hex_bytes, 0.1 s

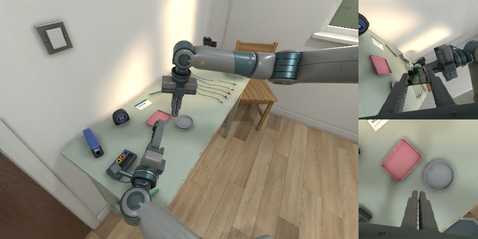R -5 480 545, -10 99 3, 99 10 9, 4. L -57 431 404, 12 0 99, 34 -94 -4, 44. Camera 1390, 2 69 72, 100 -3 0

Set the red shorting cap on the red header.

7946DF77F84083B5F4FF9800800800800800800BB3
